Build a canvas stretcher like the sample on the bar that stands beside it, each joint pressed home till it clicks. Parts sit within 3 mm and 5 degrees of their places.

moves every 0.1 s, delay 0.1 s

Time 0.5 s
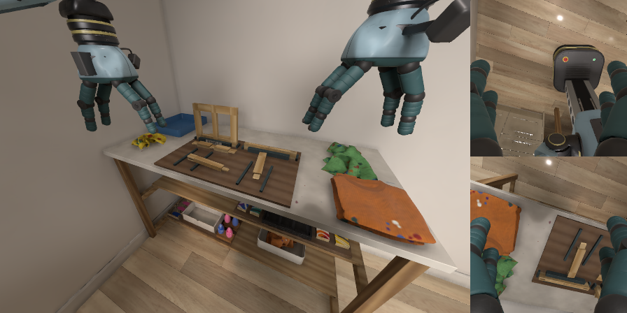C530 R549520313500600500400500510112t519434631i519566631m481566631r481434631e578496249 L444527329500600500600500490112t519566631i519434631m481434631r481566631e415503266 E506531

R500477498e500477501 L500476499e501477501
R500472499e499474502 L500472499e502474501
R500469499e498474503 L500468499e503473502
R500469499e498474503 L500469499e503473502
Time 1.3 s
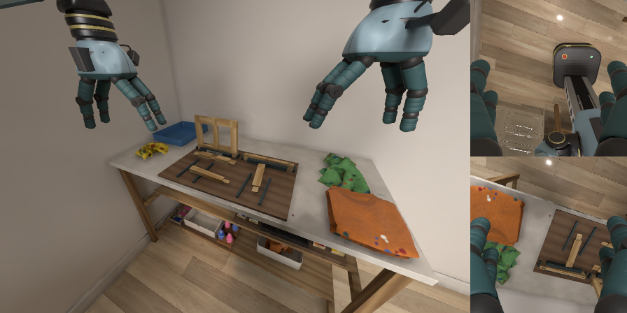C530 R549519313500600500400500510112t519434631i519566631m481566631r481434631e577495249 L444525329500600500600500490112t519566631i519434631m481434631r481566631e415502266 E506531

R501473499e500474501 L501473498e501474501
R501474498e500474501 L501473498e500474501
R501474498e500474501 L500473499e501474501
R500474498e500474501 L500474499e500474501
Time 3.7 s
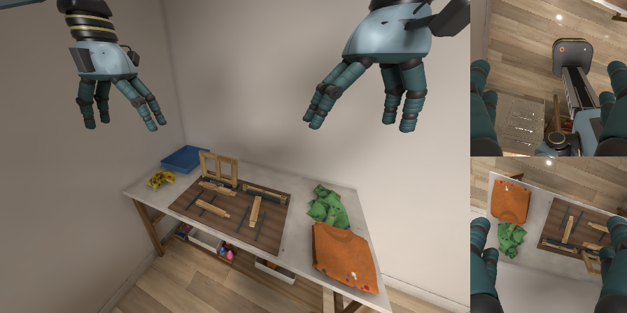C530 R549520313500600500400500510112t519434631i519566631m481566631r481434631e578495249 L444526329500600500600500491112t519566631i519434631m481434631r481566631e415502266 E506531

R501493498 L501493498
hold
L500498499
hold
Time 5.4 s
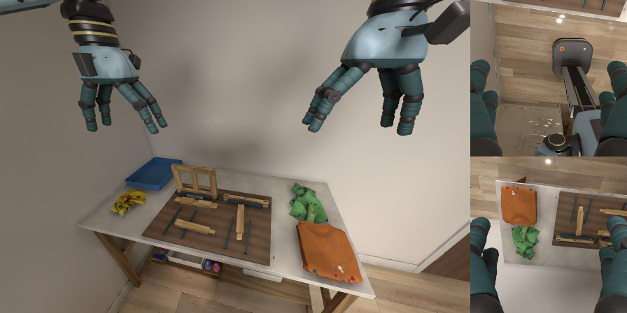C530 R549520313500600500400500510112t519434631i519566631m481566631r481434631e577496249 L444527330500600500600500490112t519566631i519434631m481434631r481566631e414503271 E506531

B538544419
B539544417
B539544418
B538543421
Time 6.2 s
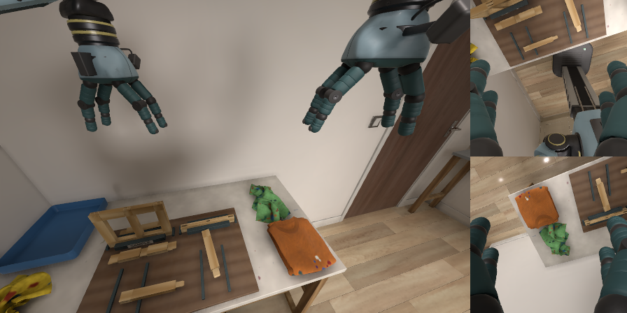C530 R550520313500600500400500510112t519434631i519566631m481566631r481434631e578496248 L444527329500600500600500491112t519566631i519434631m481434631r481566631e415503268 E506531

B520525456
B515519466
B511513477
B506507488
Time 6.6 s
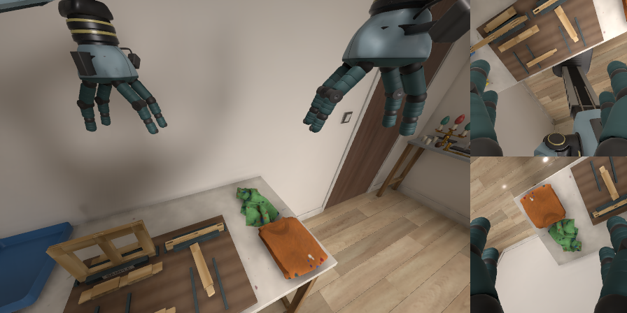C530 R550520312500600500400500510112t519434631i519566631m481566631r481434631e578496247 L444527329500600500600500491112t519566631i519434631m481434631r481566631e415503266 E506531

hold
hold
hold
hold
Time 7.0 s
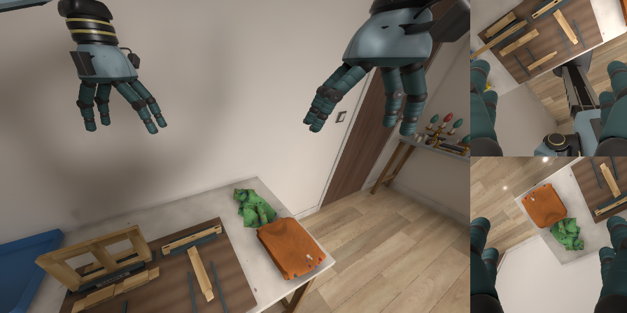C530 R549520312500600500400500510112t519434631i519566631m481566631r481434631e578496248 L444527329500600500600500490112t519566631i519434631m481434631r481566631e414503265 E506531

hold
hold
hold
hold
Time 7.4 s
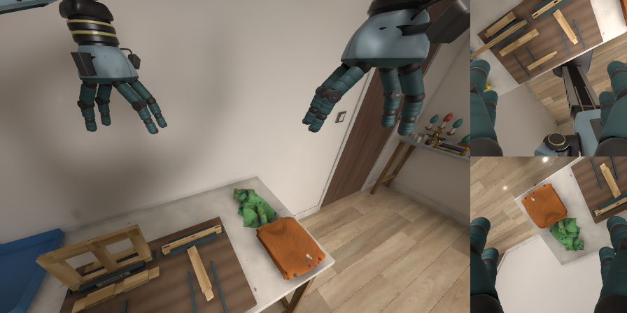C530 R549520313500600500400500510112t519434631i519566631m481566631r481434631e578496248 L444527329500600500600500490112t519566631i519434631m481434631r481566631e415503265 E506531

hold
E510508
E536526
E569551
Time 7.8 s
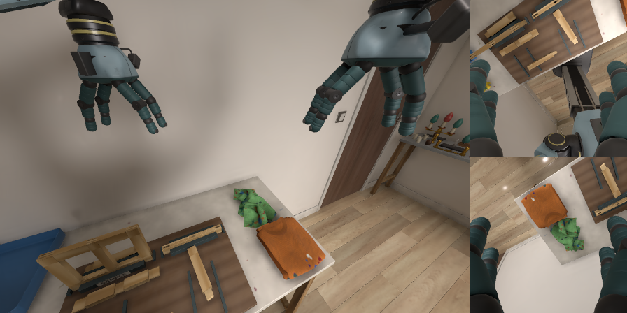C531 R551520312500600500401500511112t519434631i519566631m481566631r481434631e578496247 L446526330500600500599500489112t519566631i519434631m481434631r481566631e415503267 E507531

E598572
E611582
E603576
E575555
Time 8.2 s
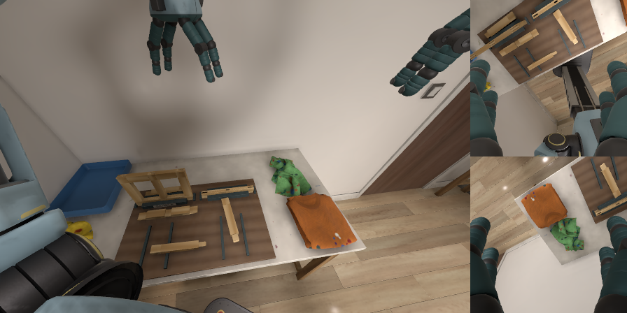C547 R579514289500600500412500548112t519434631i519566631m481566631r481434631e580490219 L489520346500600500588500452112t519566631i519434631m481434631r481566631e437497299 E529548

hold
hold
R500500499
hold
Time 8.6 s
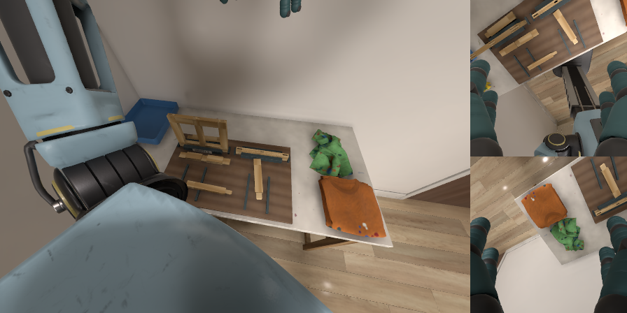C556 R589511275500600500424500565112t519434631i519566631m481566631r481434631e576487206 L512518349500600500576500436112t519566631i519434631m481434631r481566631e452494313 E540556

hold
hold
L499501499500501500500t500499500i500501500m500501500r500499500
L497506503499504501500t500488500i500512500m500512500r500488500e500505507
L493514509499508503500e499512515
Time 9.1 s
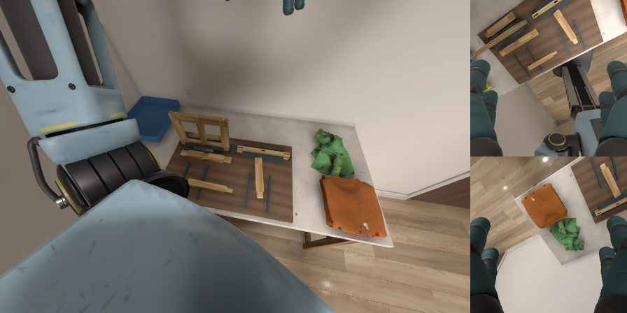C556 R589511275500600500424500565112t519434631i519566631m481566631r481434631e576487206 L512518349500600500575500434110t519563631i519437631m481437631r481563631e452494314 E541556

L487528518498515506500t500489500i500511500m500511500r500489500e496522526
L482541527497521509500t500489500i500511500m500511500r500489500e495530533
L479551534497523510500t500489500i500511500m500511500r500489500e495531532
L477556537497523511500t500489500i500511500m500511500r500489500e496528526
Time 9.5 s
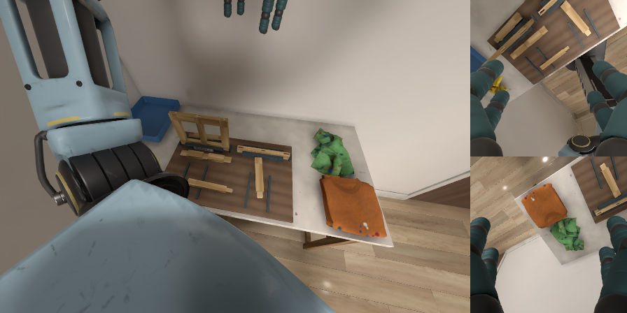C556 R590511275500600500424500565112t519434631i519566631m481566631r481434631e576487206 L507531357490599498559504420080t519547631i519451632m481451632r481549632e450503323 E541556

L477558537498521511500t500489500i500511500m500511500r500489500e497525520
L478558535498520511500t500489500i500511500m500511500r500489500e498523517
L479559534499518511500t500496500i500510500m500510500r500490500e500522515
L480560533500516510500t500496500i500504500m500504500r500496500e501521514
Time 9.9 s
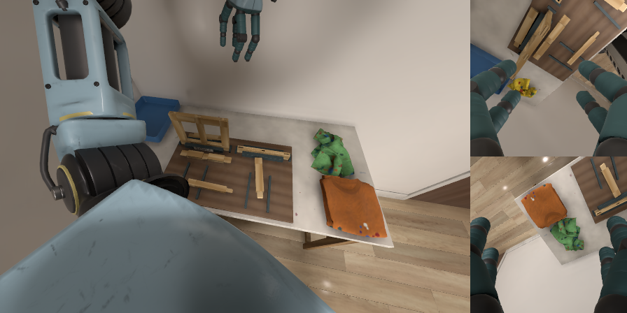C556 R589511275500600500424500565112t519434631i519566631m481566631r481434631e576487206 L499551370477597498537507408056t519535631i519463632m481463632r481537632e449512330 E541556

L480561533500515510500t500499500e502524514
L480562532500513509500t500491498i500510498m500510498r500490498e502528516
L480563531500511509500t500499499i500501499m500501499r500499499e503531516
L481563529501510508500t500492499i500513498m500513498r500487498e503533515
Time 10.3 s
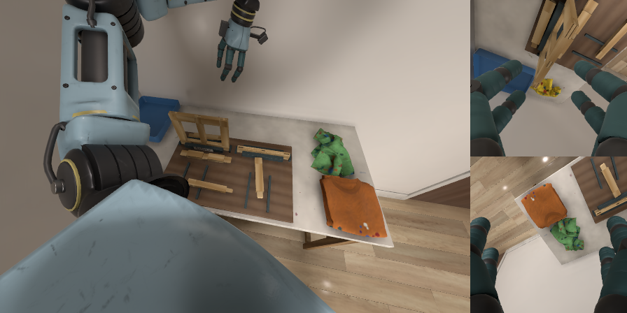C556 R589511275500600500424500565112t519434631i519566631m481566631r481434631e576487206 L492573382465594502521510403044t519530630i519469631m481469631r481531631e449521335 E541556

L482564527501509506500t500503501i500497501m500497501r500503501e502536514
L483565525501508505500e503537513
L484567523501507503500i500494501m500494501r500506501e502538511
L484568520500506501500e503536509
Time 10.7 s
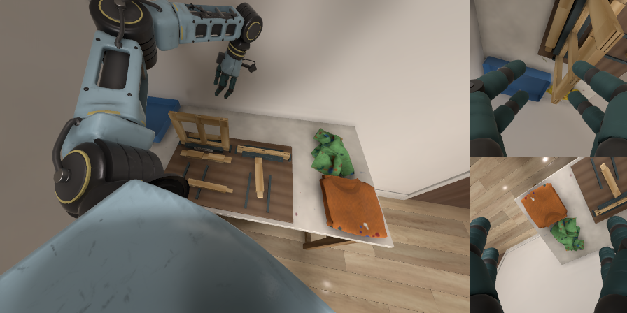C556 R589511275500600500424500565112t519434631i519566631m481566631r481434631e576487206 L486596392459591505510510401048t519532631i519468631m481468631r481532631e450533339 E541556

L485569517500506497500e499537507
L487569512499506493500e495534504
L489570506497508488500
L490569501495510482500
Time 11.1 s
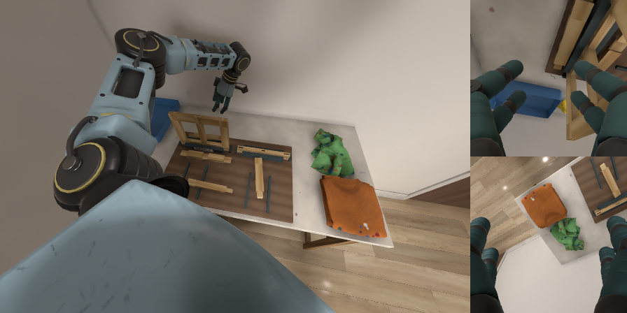C556 R589511275500600500424500565112t519434631i519566631m481566631r481434631e576487205 L481620397465593506503507400050t519533631i519467631m481467631r481533631e449545341 E541556

L491564495494512477500
L491556490494512473500
L493541489495510477500
L494527490497508483500
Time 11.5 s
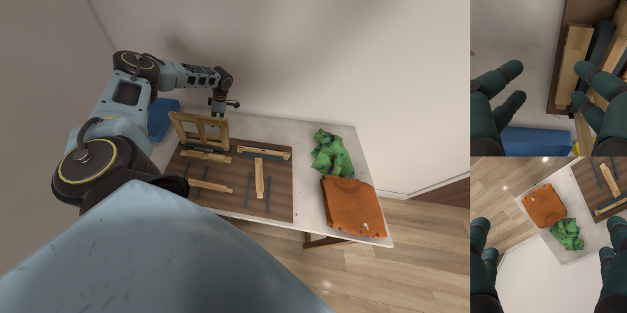C556 R589511275500600500424500565112t519434631i519566631m481566631r481434631e576487205 L478641395491600501489500401050t519533631i519467631m481467631r481533631e439554339 E541556

L498513494498504490500
hold
L501500498500500498500
hold
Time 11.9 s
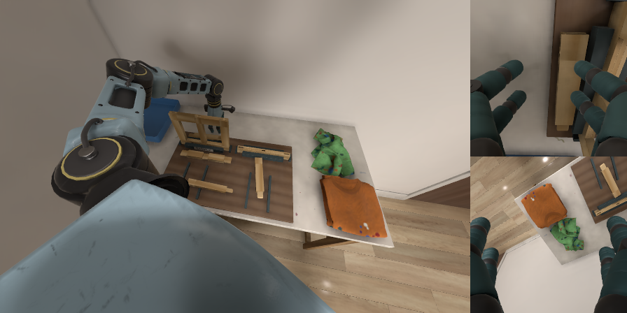C556 R590511275500600500424500565112t519434631i519566631m481566631r481434631e576487206 L478645393500600500486500401050t519533631i519467631m481467631r481533631e437555338 E541556

hold
L500507499
L500515499
L501522498500501499500
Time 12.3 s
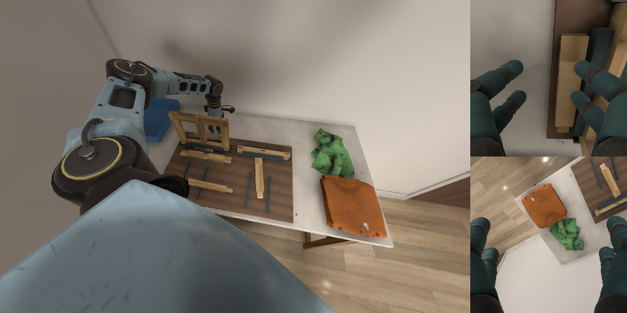C556 R589511275500600500424500565112t519434631i519566631m481566631r481434631e576487206 L478647393500600500486500401050t519533631i519467631m481467631r481533631e438556338 E541556

L501523498
L501519498
L500513499501500500500
hold
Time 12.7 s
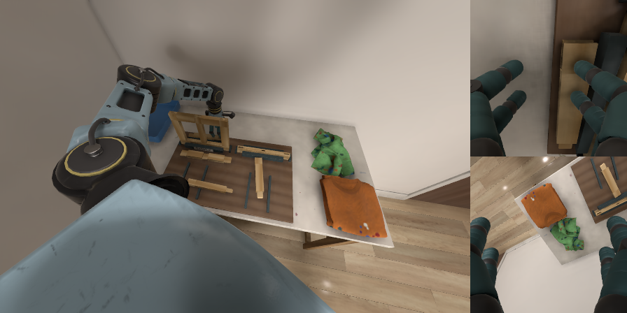C556 R589511275500600500424500565112t519434631i519566631m481566631r481434631e576487206 L478654393501600500485500401050t519533631i519467631m481467631r481533631e440559339 E541556

hold
hold
L500502499
hold
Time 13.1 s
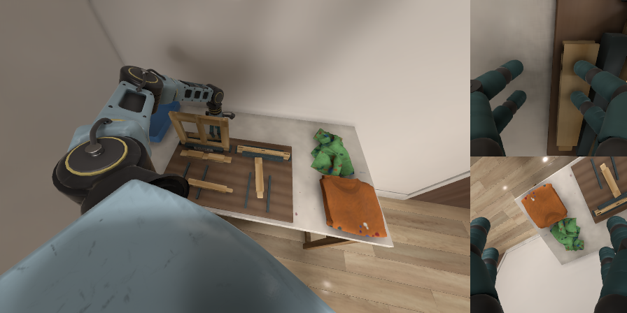C556 R590511275500600500424500565112t519434631i519566631m481566631r481434631e576487206 L478654394500600500485500401050t519533631i519467631m481467631r481533631e440560339 E541556

L501502499t500501500
L504501498e505498502
L508501498
L516501497
L524501497
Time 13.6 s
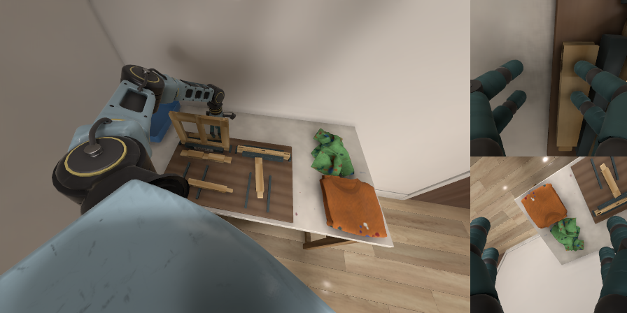C556 R590511275500600500424500565112t519434631i519566631m481566631r481434631e576487206 L480654393500600500485500401050t518533631i519467631m481467631r481533631e443559340 E541556

L531501496
L534501495
L536501495
L537501495
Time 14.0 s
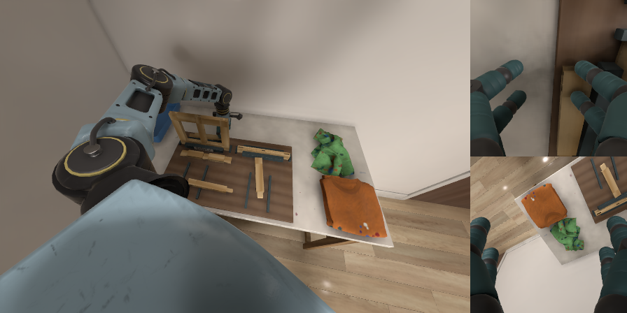C556 R590511275500600500424500565112t519434631i519566631m481566631r481434631e576487206 L489654392500600500485500401050t519534631i519467631m481467631r481533631e449560341 E541556

L537501495
L537501494
L537500495
L536499495
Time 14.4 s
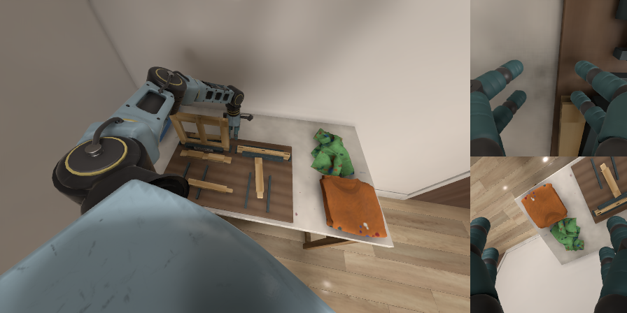C556 R589511275500600500424500565112t519434631i519566631m481566631r481434631e576487206 L502655391500600500485500401050t519534631i519467631m481467631r481533631e458562341 E541556

L534498495
L530498495
L523498496e523502497
L516498497
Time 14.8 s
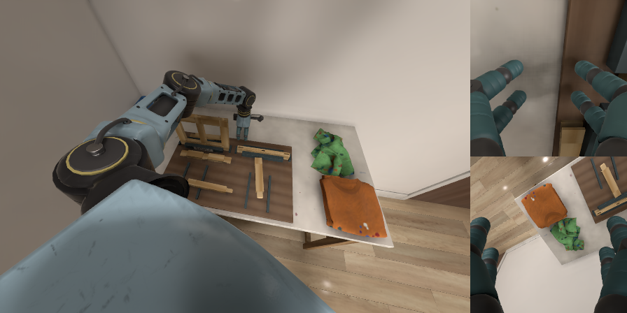C556 R589511275500600500424500565112t519434631i519566631m481566631r481434631e576487206 L513655390500600500485500401050t519534631i519467631m481467631r481533631e466564340 E541556

L507493498
L499488497
L485482495
L475480492
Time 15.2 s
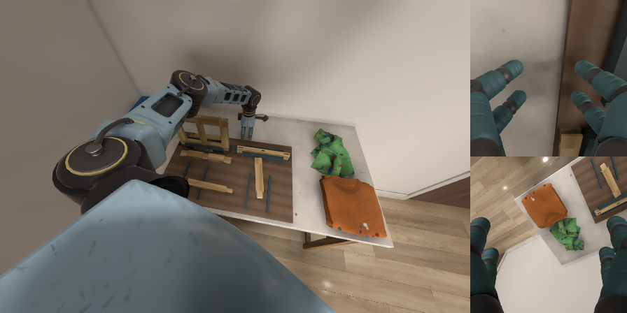C556 R589511275500600500424500565112t519434631i519566631m481566631r481434631e576487205 L515653389500600501485501401050t519534631i519467631m481467631r481533631e465561341 E541556

L471481491
L474485491
L483491494
hold
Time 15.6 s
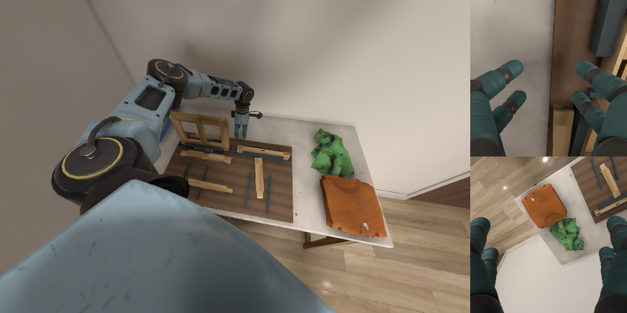C556 R589511275500600500424500565112t519434631i519566631m481566631r481434631e576487206 L507647387501600501485501401051t519534631i519467631m481467631r481533631e454556342 E541556

hold
hold
L500499498
hold
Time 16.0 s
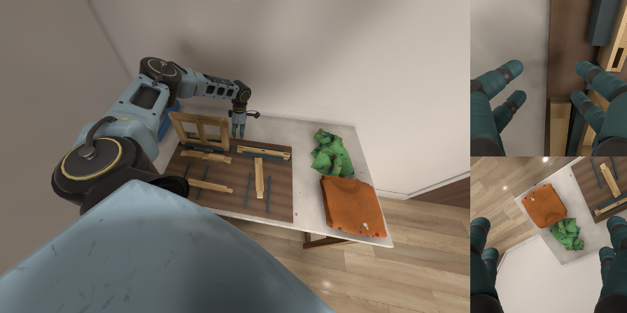C556 R589511275500600500424500565112t519434631i519566631m481566631r481434631e576487205 L505646387501600501485501401051t519534631i519467631m481467631r481533631e453556341 E541556

L499499499
L496499502
L491500505
L479500509
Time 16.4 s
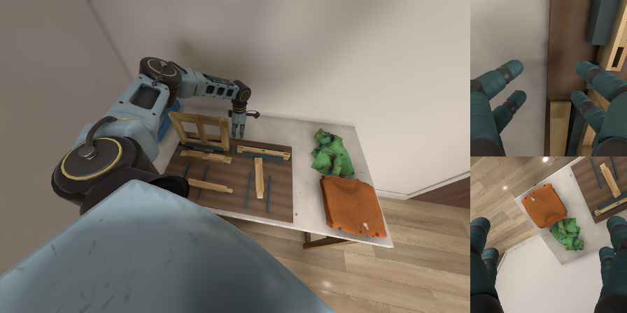C556 R589511275500600500424500565112t519434631i519566631m481566631r481434631e576487206 L505646387501600500485501401051t519534631i519467631m481467631r481533631e453556342 E541556

L467501513
L453502515e479498497
L444502514499500500500
L440502512
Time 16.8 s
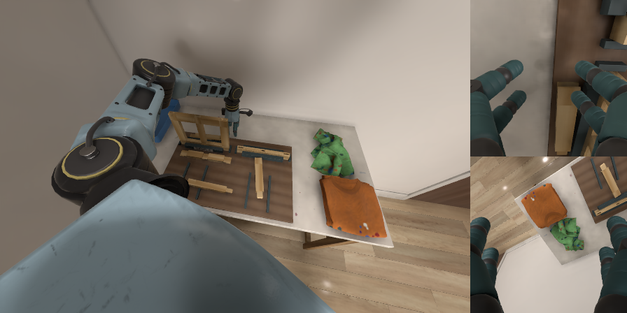C556 R589511275500600500424500565112t519434631i519566631m481566631r481434631e576487205 L493647392501600500485500401051t519534631i519467631m481467631r481533631e445556340 E541556

L439502511498500501500
L439502510497500501500
L438502510497500501500
L438502509497500501500
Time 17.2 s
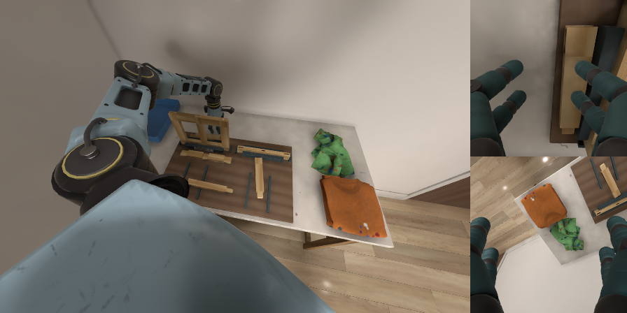C556 R589511275500600500424500565112t519434631i519566631m481566631r481434631e576487206 L472648396500600497485497401051t519534631i519467631m481467631r481533631e437557338 E541556

L438503509
L440503508498499501500
L443502506498499501500
L448502503
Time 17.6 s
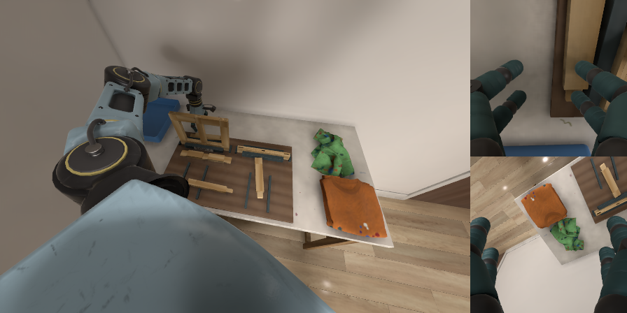C556 R590511275500600500424500565112t519434631i519566631m481566631r481434631e576487206 L451649399500600494485494401051t519534631i519467631m481467631r481533631e433559336 E541556

L456502501
L467502499
L478501498
L488500498
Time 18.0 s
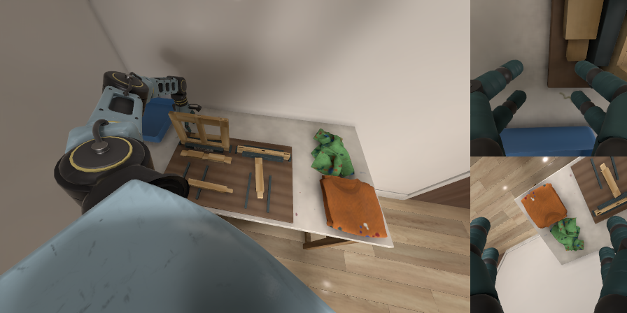C556 R590511275500600500424500565112t519434631i519566631m481566631r481434631e576487206 L436651400500600493486493401051t519534631i519467631m481467631r481533631e431561335 E541556

hold
hold
hold
hold
hold
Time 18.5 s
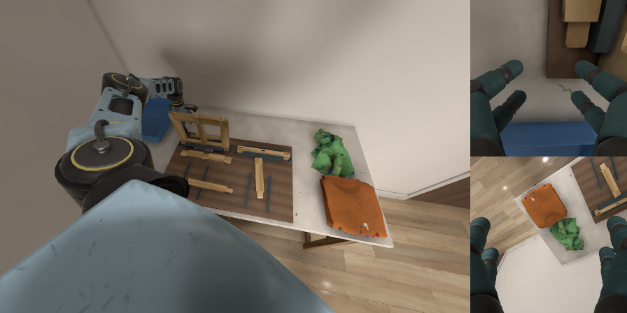C556 R590511275500600500424500565112t519434631i519566631m481566631r481434631e576487206 L434651400499600493486493401051t519534631i519467631m481467631r481533631e431561335 E541556

L501498497
hold
hold
L500498498
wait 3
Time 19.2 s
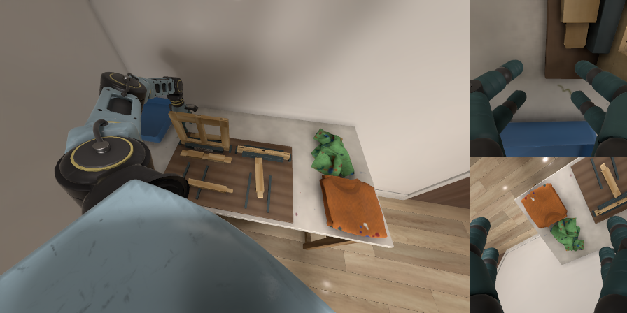C556 R590511275500600500424500565112t519434631i519566631m481566631r481434631e576487206 L434650400499600493486493401051t519534631i519467631m481467631r481533631e430561335 E541556

L500503497
L499508497
L499515497
L499518497500500501500
L500517497
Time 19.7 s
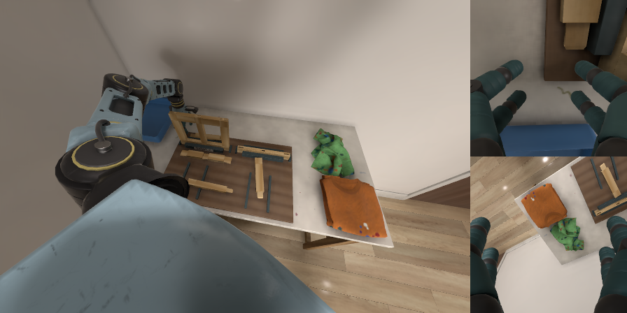C556 R590511275500600500424500565112t519434631i519566631m481566631r481434631e576487206 L434654399499600493486493401051t519534631i519467631m481467631r481533631e432564335 E541556

L501513498
L505507498
L509502497e506499504
L518499496
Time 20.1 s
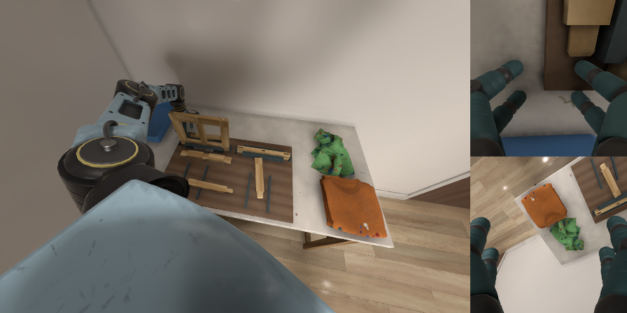C556 R590511275500600500424500565112t519434631i519566631m481566631r481434631e576487205 L435659399498600493486493401051t519534631i519467631m481467631r481533631e435566335 E541556

L525498495
L529498494t500499500
L531499493
L532499493
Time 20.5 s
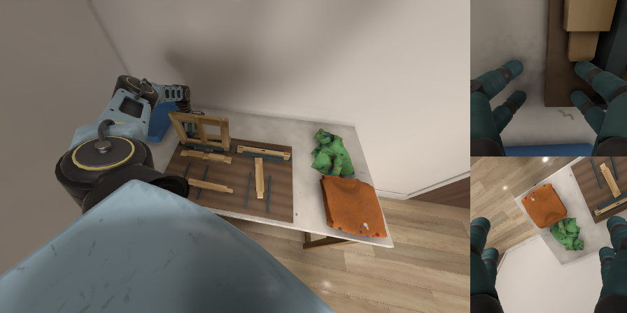C556 R590511275500600500424500565112t519434631i519566631m481566631r481434631e576487206 L443659398498600493486493401050t519533631i519467631m481467631r481533631e435563336 E541556

L532499493
L532498494
L532498494
L531499494
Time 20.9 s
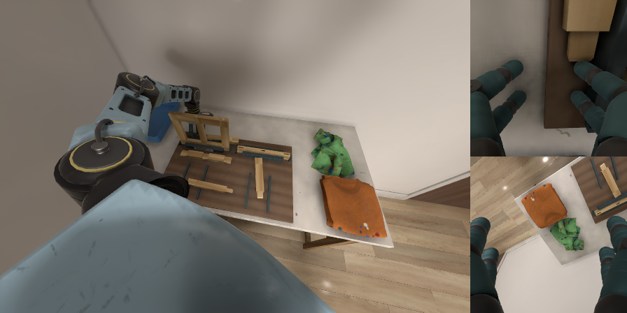C556 R590511275500600500424500565112t519434631i519566631m481566631r481434631e576487206 L454659396498600493486493401050t518533631i519467631m481467631r481533631e437562337 E541556

L531499494
L531499494
L530498494
L525499494
